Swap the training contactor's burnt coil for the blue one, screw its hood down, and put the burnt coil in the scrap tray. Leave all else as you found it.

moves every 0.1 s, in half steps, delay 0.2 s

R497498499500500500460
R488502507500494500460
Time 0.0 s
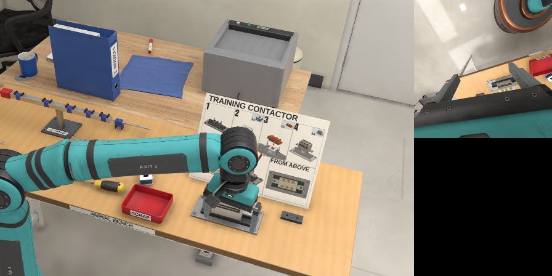C539 R528740460500600500409500541110

R476510520500488500460
R453522544500474500465
R429534569500462500500
R410544592500448500500
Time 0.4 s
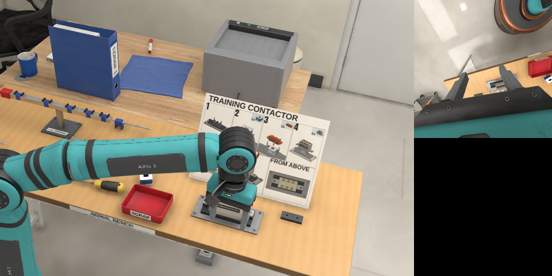C539 R525741462500600500407500536054

R396552606502440499500
R388558613502436499500
R385560617502434499500
R383560618502434499500
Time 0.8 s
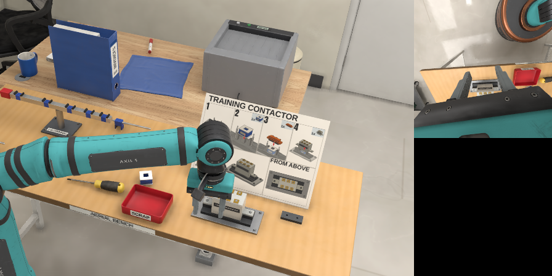C539 R511749478500600499400500507054

R381560618501432502500
R381560618501432502500
R382562620501432502500
R384562619503432501500
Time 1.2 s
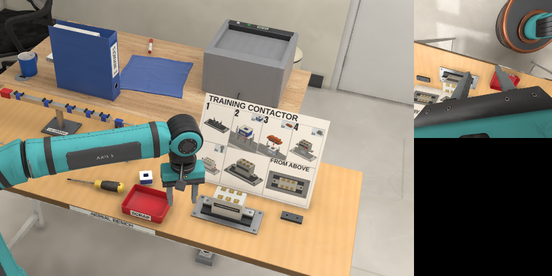C539 R493759496501600499404500471054

R384562619503434501500
R383562618503434501500
R383560618503434501500
R384560619503432501500
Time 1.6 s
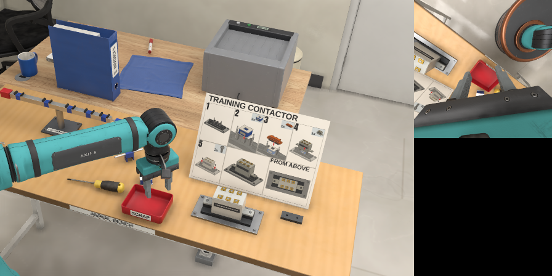C539 R475769515501600499421500439054

R384560619503432501500
R387560616501434502500
R391556610501438504500
R404550599501444504500
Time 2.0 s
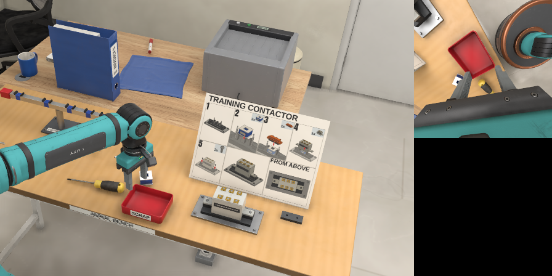C539 R457779533501600499448500415054

R419542582503454503500
R437532564503464501500
R456522546503474501500
R472512528
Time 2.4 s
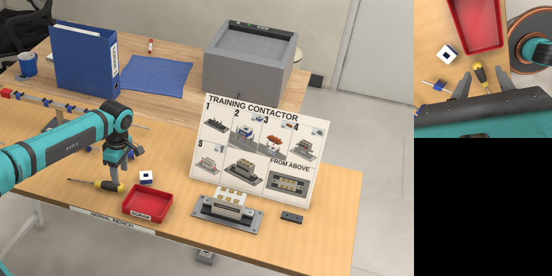C539 R444786547501600499473500404054

R486506514501492502500
hold
hold
hold
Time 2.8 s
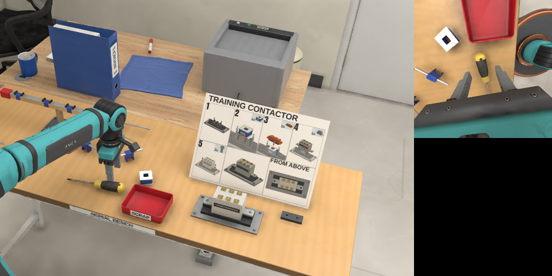C539 R441788551500600500479500402054

hold
hold
R499496498
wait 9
R497508499504500509500
R496520500506502519500
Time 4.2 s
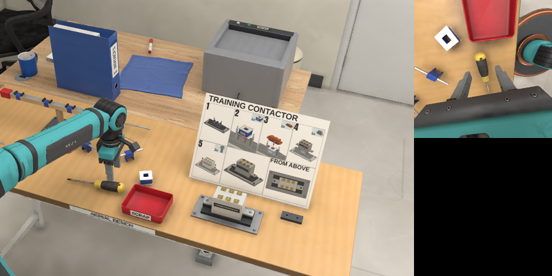C539 R441788551500600500480500402054

R494538502508502536500
R495552504510504548500
R495558504513504553500
R495560504512504551500
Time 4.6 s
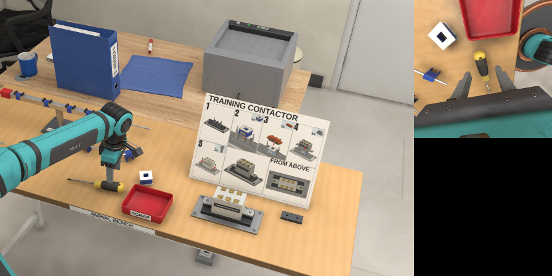C539 R440793551485599503479500402054

R495556504510502541500
R497554503507502527500
R498544501504500516500
R497534499
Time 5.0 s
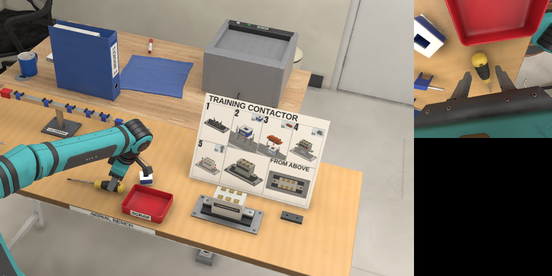C539 R439802552462592509477500403054

R499520498
hold
hold
hold
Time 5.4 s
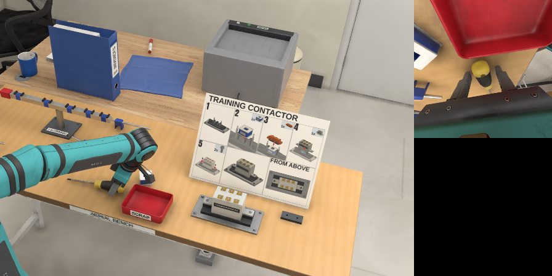C539 R439807552459591510477500403054

hold
R497498499500500500460
R497498499500500500460
R497498499500500500461
hold
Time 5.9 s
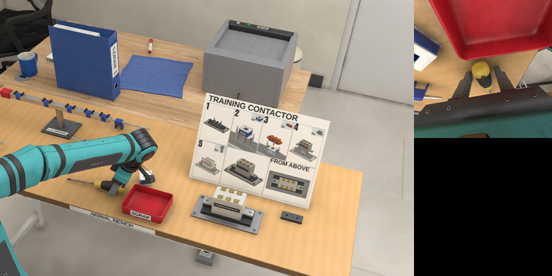C539 R439807552459591510477500403033

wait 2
R500470496498502490500
R501442493495504476500
R511412489491506461500
R522400485487506447500
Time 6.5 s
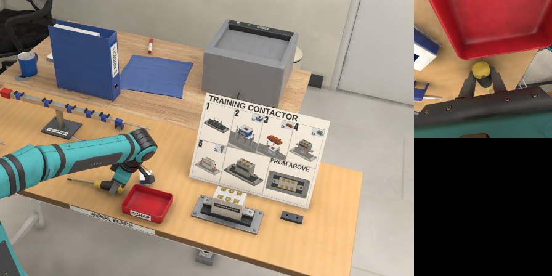C539 R439805552461592509477500403032

R530398484485506441500
R534400482484508438500
R529404482483508436500
R524410484481508436500
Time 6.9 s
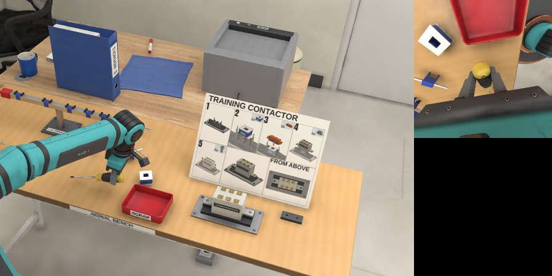C539 R443791550487599503474500404032

R517414489481508436500
R510420494481508436500
R505426496481508436500
R499432498479506437500
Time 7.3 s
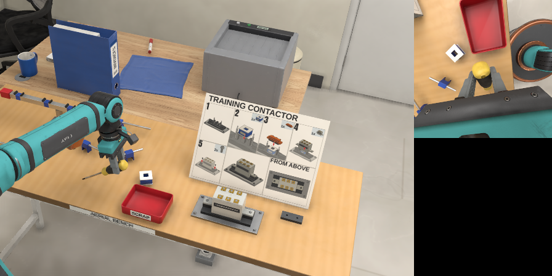C539 R447777548522597493469500405032

R494440502477506438500
R490448506477508438500
R487456510477508438500
R483464511477508438500
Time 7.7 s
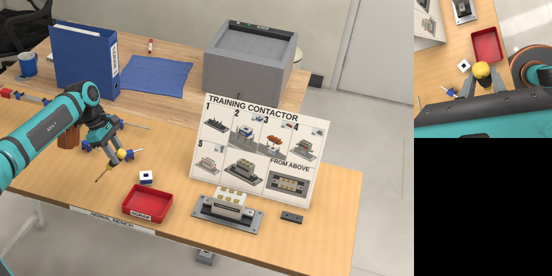C539 R447767548552583481466500406032

R478474515476508439500
R472488517476508441500
R467504520477506449500
R464518517481506458500
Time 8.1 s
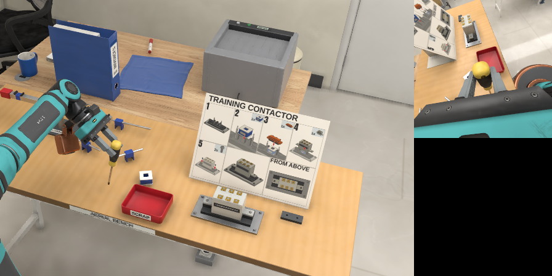C539 R444762550575558469462500408032

R470524512487504473500
R483526505
R494518500
hold
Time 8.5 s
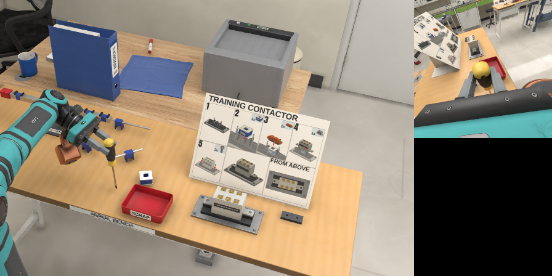C539 R439765553585537462459500409032

hold
hold
R500504500504500509508
R496504501509500518500
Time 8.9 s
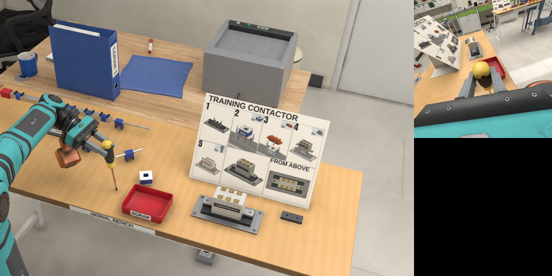C539 R439766553585535461459500409032

R492506501513500527500
R490508502515500533508
R490508502517500538500
R488508503519500542500
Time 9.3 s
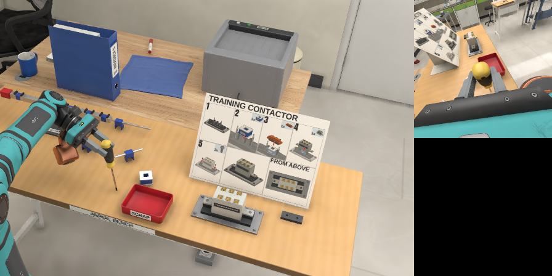C539 R438767554581546464459500409033

R486508503520500546500
R486510503520500546500
R485508506521498548508
R485508506523500547500
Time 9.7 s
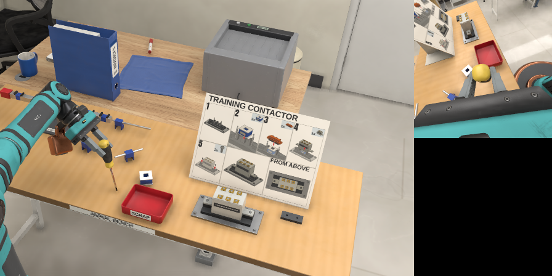C539 R436768554568567469459500409032

R485506506523500547500
R484506504522500545500
R485506506521500541500
R486506503518498540500
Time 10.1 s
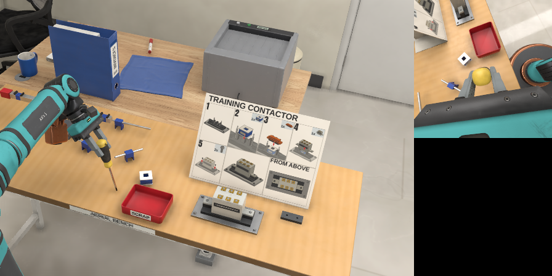C539 R434770556549584478459500409032

R488506503516500535500
R491504504514500529500
R494502500510500520500
R496502500
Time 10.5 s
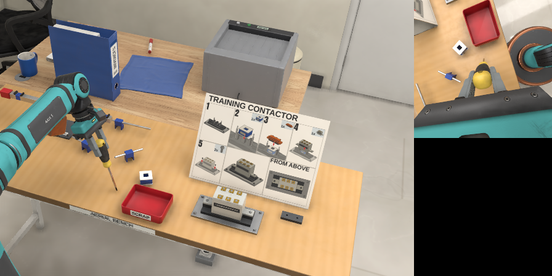C539 R432771556532594486459500409032

hold
hold
hold
hold
